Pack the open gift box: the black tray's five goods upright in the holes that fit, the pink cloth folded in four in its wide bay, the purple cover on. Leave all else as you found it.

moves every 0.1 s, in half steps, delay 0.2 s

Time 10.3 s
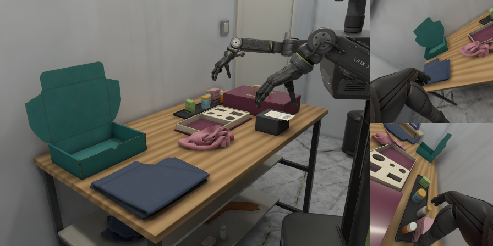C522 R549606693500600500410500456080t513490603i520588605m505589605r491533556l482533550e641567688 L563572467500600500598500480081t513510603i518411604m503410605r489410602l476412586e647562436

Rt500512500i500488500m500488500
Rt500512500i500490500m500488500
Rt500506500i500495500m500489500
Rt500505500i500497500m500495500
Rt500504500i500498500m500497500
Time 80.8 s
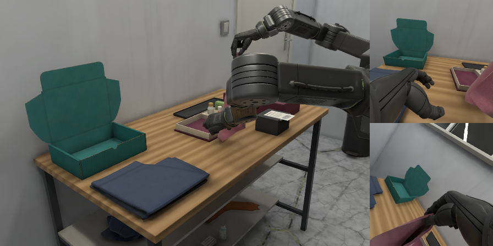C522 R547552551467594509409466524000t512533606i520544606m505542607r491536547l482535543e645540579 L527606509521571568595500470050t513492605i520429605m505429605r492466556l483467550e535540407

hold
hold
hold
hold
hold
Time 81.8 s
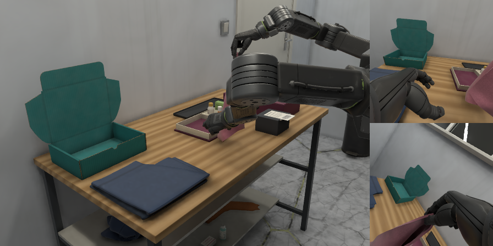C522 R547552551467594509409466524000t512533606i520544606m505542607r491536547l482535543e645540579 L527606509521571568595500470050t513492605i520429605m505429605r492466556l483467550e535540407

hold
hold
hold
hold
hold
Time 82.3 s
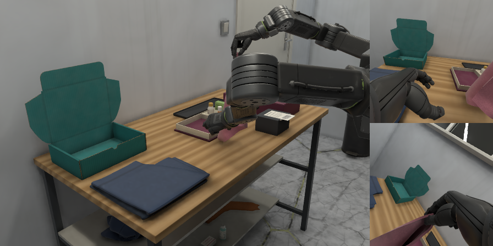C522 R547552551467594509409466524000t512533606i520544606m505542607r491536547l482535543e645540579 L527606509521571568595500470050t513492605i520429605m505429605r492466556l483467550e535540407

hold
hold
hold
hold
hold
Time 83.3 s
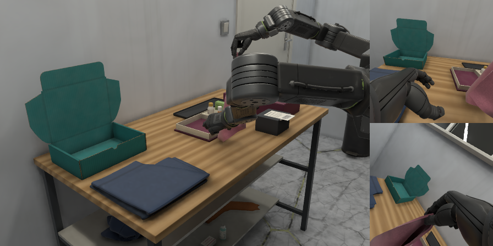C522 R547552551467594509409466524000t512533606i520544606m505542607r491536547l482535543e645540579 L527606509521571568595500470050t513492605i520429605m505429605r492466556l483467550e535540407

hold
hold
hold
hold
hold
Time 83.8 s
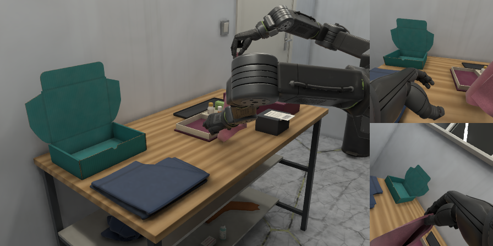C522 R547552551467594509409466524000t512533606i520544606m505542607r491536547l482535543e645540579 L527606509521571568595500470050t513492605i520429605m505429605r492466556l483467550e535540407

hold
hold
hold
hold
hold
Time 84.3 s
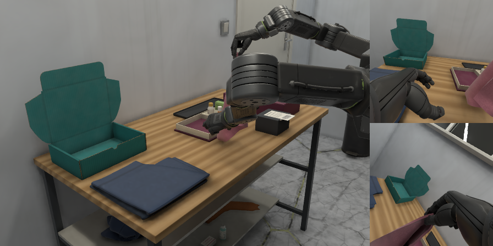C522 R547552551467594509409466524000t512533606i520544606m505542607r491536547l482535543e645540579 L527606509521571568595500470050t513492605i520429605m505429605r492466556l483467550e535540407

hold
hold
hold
hold
hold
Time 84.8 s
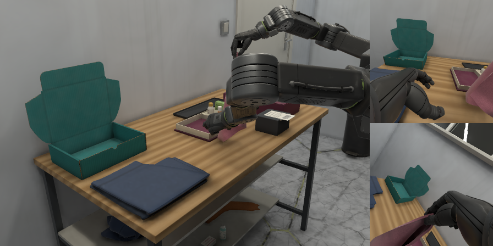C522 R547552551467594509409466524000t512533606i520544606m505542607r491536547l482535543e645540579 L527606509521571568595500470050t513492605i520429605m505429605r492466556l483467550e535540407

hold
hold
hold
hold
hold
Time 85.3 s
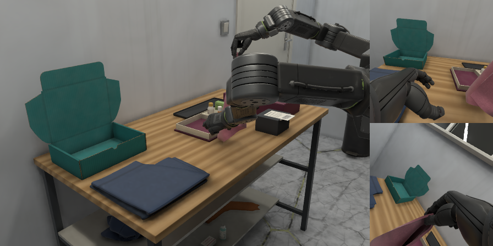C522 R547552551467594509409466524000t512533606i520544606m505542607r491536547l482535543e645540579 L527606509521571568595500470050t513492605i520429605m505429605r492466556l483467550e535540407

hold
hold
hold
hold
hold
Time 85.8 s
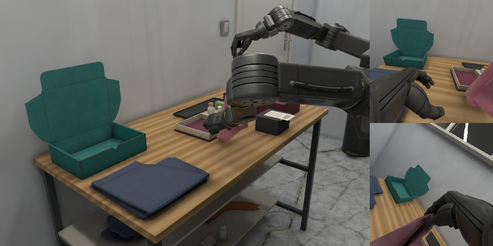C522 R547552551467594509409466524000t512533606i520544606m505542607r491536547l482535543e645540579 L527606509521571568595500470050t513492605i520429605m505429605r492466556l483467550e535540407

hold
hold
hold
hold
hold
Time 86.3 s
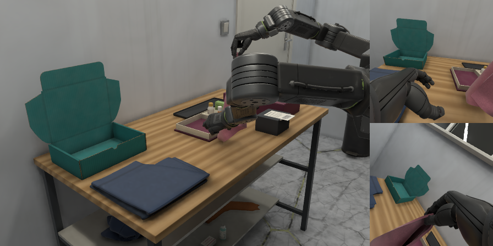C522 R547552551467594509409466524000t512533606i520544606m505542607r491536547l482535543e645540579 L527606509521571568595500470050t513492605i520429605m505429605r492466556l483467550e535540407

hold
hold
L502498498
L499496494498498502500
L489496487496496502500
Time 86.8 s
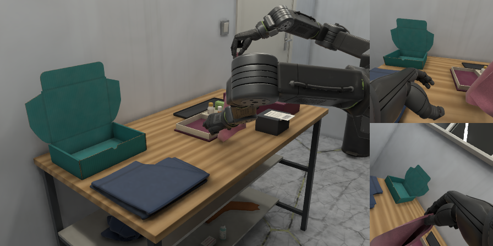C522 R547552551467594509409466524000t512533606i520544606m505542607r491536547l482535543e645540579 L527606509521571568595500470050t513492605i520429605m505429605r492466556l483467550e535540407

L478494476492494501500
L466494462490490501500
L455490447486486502500
L449488432484484500500
L444484420482480498500
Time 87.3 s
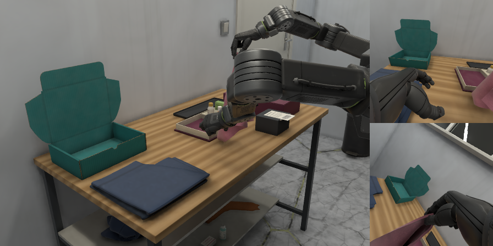C522 R547552551467594509409466524000t512533606i520544606m505542607r491536547l482535543e645540579 L523606505518574565596500474050t513492605i520429605m505429605r492466556l483467550e536538405

L443482409482478496500e530470445
L444478400483476492500e535474439
L451478394485476486500e539480434
L461478393490476481500
L475478397497478475500
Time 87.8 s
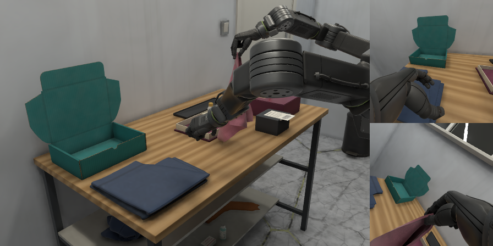C522 R547552551467594509409466524000t512533606i520544606m505542607r491536547l482535543e645541579 L511603487511580558599495488050t513492605i520429605m505429605r492466556l483467550e542532395

L488478406503480472500e548504431
L502480422512484467500e548518429
L516482441520488464500e543532434
L527486459529488457500e538544442
L527496475536486449500e529560451
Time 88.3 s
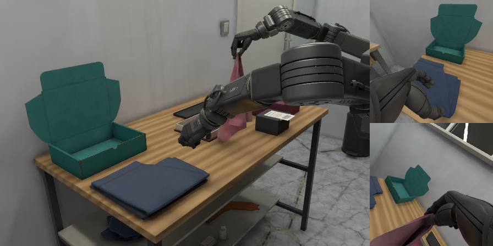C522 R547552551467594509409466524000t512533606i520544606m505542607r491536547l482535543e645540579 L507599467518577561597476502050t513492605i520429605m505429605r492466556l483467550e552531379

L515510488540486450500e518588460
L497524508540496460500e501618476
L486538537539508476500
R502500500 L484544571537522490500e465636530
L491542602534530500500e449620561
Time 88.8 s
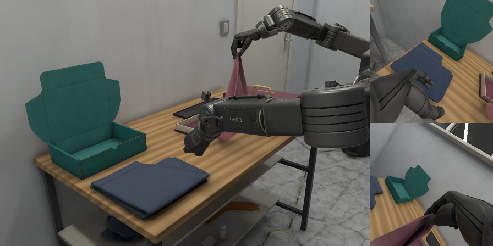C522 R547552551467594509409466524000t512533606i520544606m505542607r491536547l482535543e645540579 L509599464533550580584446499050t513492605i520429605m505429605r492466556l483467550e558545368

L501530627529536507500e441598582
L513518644523540514500e435572600
L522506651518544522500e434548612
L528494650513544528500e435522618
L529484642511544531500e441500616
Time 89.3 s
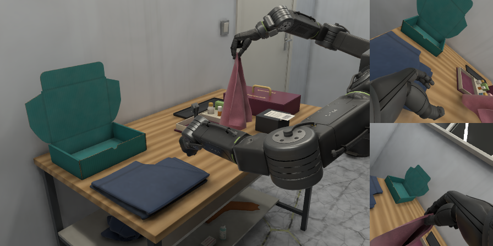C522 R546553551467594509409466525000t512533606i520544606m505542607r491536547l482535543e645541579 L509606487552532579580450467050t513492605i520429605m505429605r492466556l483467550e548569380

L530478630507542533500e448482615
L528472616502538534500e457468606
L523470601500534536500e466460597
L519468585498528534500e473456588
L515470568499524532500e480456574
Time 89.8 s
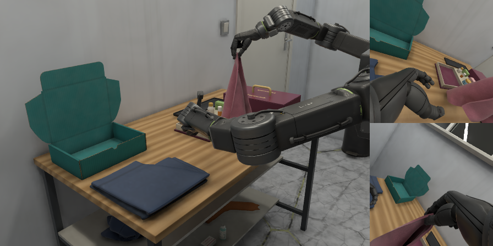C522 R547553551467594509409466525000t512533606i520544606m505542607r491536547l482535543e645540579 L515603515567541562574470440050t513492605i520429605m505429605r492466556l483467550e536570403

L513474552499518528500e485462561
L508478539498514522500e491466547
L507484527498510516500e494474536
L504490515499506510500
hold
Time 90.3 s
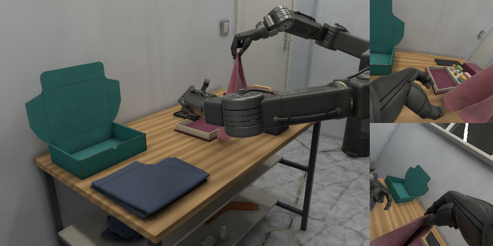C522 R547552551467594509409466525000t512533606i520544606m505542607r491536547l482535543e645540579 L517598527566555551568484429050t513492605i520429605m505429605r492466556l483467550e532561418

hold
hold
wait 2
L510504503499508494500t500499500
L515510508499516490500t500494500i500503500m500503500r500500499l500500499
L525518515498526482500t500498500i500502500m500502500
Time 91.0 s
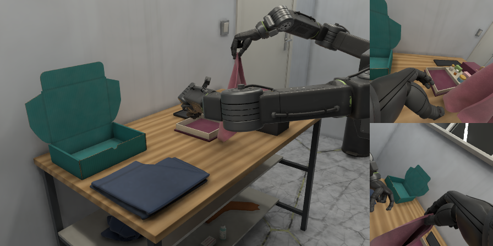C522 R547553551467594509409466524000t512533606i520544606m505542607r491536547l482535543e645540579 L517598528565557550567486428050t513492605i520429605m505429605r492466556l483467550e532559420

L530524517496532477500t500495500i500503500m500503500
L536526520497536475500t500488499i500506500m500506499r500499498l500500498
L538526520497538474500t500501500i500501500m500501500r500500501l500500501
L540526520497538474500i500499500r500500501l500500501
L542526519497538475500
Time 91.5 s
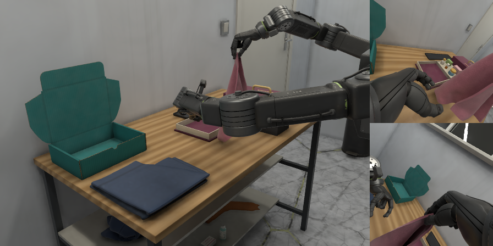C522 R547553551467594509409466525000t512533606i520544606m505542607r491536547l482535543e645540579 L522601531579549536551477417039t513485605i520434605m505433605r492466554l482467549e532565428

L552528518498530480500
L561528515498520486500t500501500
L565524511499510492500
L562520507
L556518504500502500500
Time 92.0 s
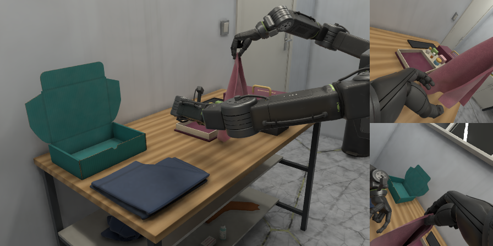C522 R547553551467594509409466525000t512533606i520544606m505542607r491536547l482535543e645540579 L532607534593535514526468409044t513489605i520433605m505433605r492466555l482467550e536572443

L548516503
L534512502
L520506500
hold
hold
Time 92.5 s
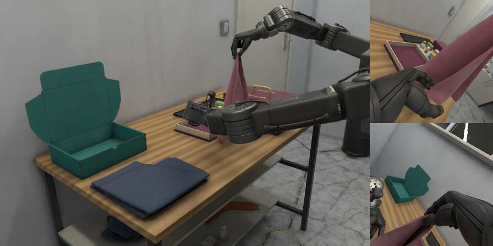C522 R547553551467594509409466525000t512533606i520544606m505542607r491536547l482535543e645540579 L543611535593534512523468408044t513489605i520433605m505432605r492466555l482467550e536575441

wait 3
Rt503524490 Lt500497500i500503500m500503500
Ri498490496m499487493 L504498500t500495500i500505500m500505500
Rt503523491 Lt500495500i500505500m500505500
Rt503522491 Lt500495500i500505500m500505500
Ri497491496 Lt500496500i500505500m500505500
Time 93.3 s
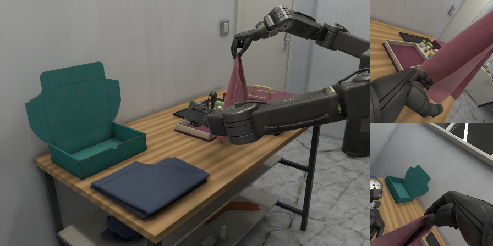C522 R547553551467594509409466524000t512533606i520543606m505542607r491536547l482535543e645540579 L543611535593534512523468408037t513486605i520436605m505436605r492466555l482467550e536575440

Rt502522492m499488493 Lt500496500i500505500m500505500
Rt502522492 Lt500495500i500505500m500505500
Rt502521492 Lt500495500i500505500m500505500
Ri497492497 Lt500495500i500505500m500505500
Lt500495500i500506500m500505500
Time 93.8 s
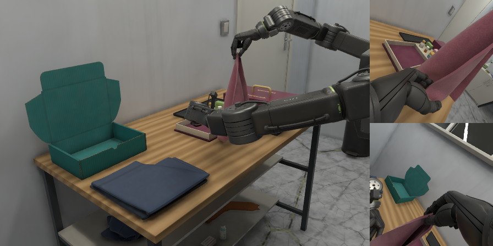C522 R547553551467594509409466525000t513534606i521543606m507543607r491536547l482535543e645540579 L544611536593534512523468408023t513479605i520444605m505444605r492466555l482467550e536575440

Lt500495500i500506500m500505500
Lt500495500i500506500m500505500
Lt500495500i500506500m500505500
Lt500494500i500506500m500505500
Lt500494500i500506499m500505500
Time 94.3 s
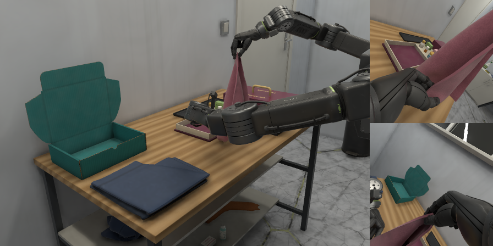C522 R547553551467594509409466525000t513533606i521543606m507543607r491536547l482535543e645540579 L544611536593534512523468408007t513472605i520453606m505452606r492466555l482467550e536575440

Lt500494500i500507498m500506500
Lt500492499m500506499
Lt500494498i499503499m500503498
Lt500487496i497506498m499506497r500500499l500500499
Lt501481493i496509496m499509495r500500497l500500498
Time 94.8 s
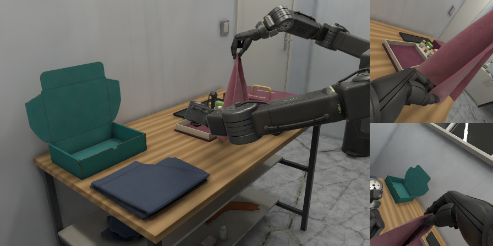C522 R547553551467594509409466525000t513533606i521543606m507543607r491536547l482535543e645540579 L544611536593534512523468408000t513469606i522457606m506456607r492466555l482467550e536575440

Lt502479492i496510496m499511495
L504496498r500500498l501500498
Lr500500498l501499498
Lr500500498
L504498500r500500498l500500498
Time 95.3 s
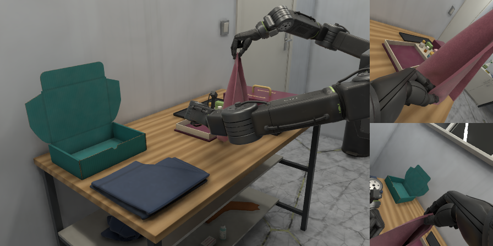C522 R547553551467594509409466525000t513533606i521543606m507543607r491536547l482535543e645540579 L544611536593534512523468408000t512468606i520458606m505457607r492466552l482467548e536575440

L504498500r500500498l500500498
Lr500500498
Lr500500498l500500498
Lr500499498
Ll500499499
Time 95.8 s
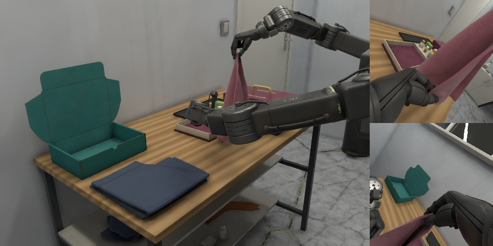C522 R547553551467594509409466525000t513533606i521543606m507543607r491536547l482535543e645540579 L544611536593534512523468408000t512469606i520458606m505457607r492466549l482466545e536575440

Ll500499499
Lr499499499
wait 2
Lr500499500
hold
R502498500 L502496498
R506500505498502500500 L497490494499498508500
R509502509 L489480489500496516500
R514506516496504498500 L480468482499494526500
R518506522494506497500 L474458477498492534500
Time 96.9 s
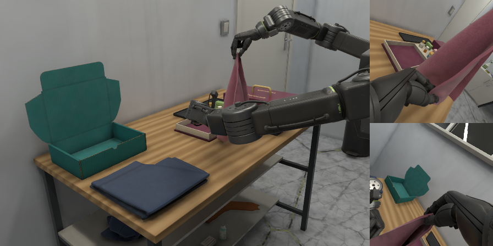C522 R547553552467594509409466525000t513533606i521543606m507543607r491536547l482535543e645541579 L544611536593535512524468408000t512469606i520458606m505457607r492464547l482465543e536575440

R521508528492508495500 L469452473498490540500
R521510530492508495500 L465446472497488544500
R521512530492508495500 L465444472497488544500
R521514530492508495500 L467442472497488546500
R519514528492508495500 L469442475497490546500
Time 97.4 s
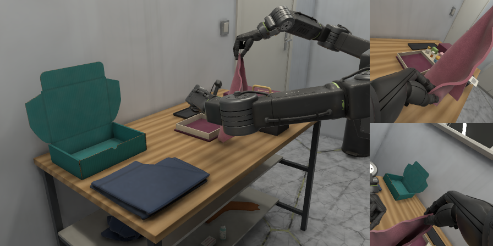C522 R550554556469595506410469530000t513533606i521543606m507543607r491536547l482535543e649542581 L538604531581556517537474411000t512468606i520458606m505457607r492464547l482465543e532565431

R519516526492508495500 L470440477497490546500
R518518522492508495500 L472438481497490546500
R516522520492508495500 L474434483497488546500
R512524517494508495500 L475432485497488546500
R512526517494510495500 L477432488497488546500i497510496e509434487
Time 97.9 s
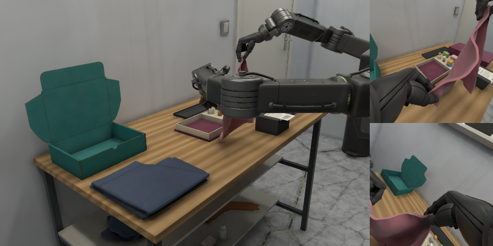C522 R554558562473596502411474537000t513533606i521543606m507543607r491536547l482535543e653544582 L530592527557580521550487415000t512468606i520458606m505457607r492464547l482465543e531551423

R511528513492508495500 L479430490497490546500
R509530511492508497500 L481430492497490546500m499510494
R509530511492508497500 L483434494497490544500
R507526511494508497500 L485438494498490542500
R507522509494506497500e502500500 L487448495498492534500
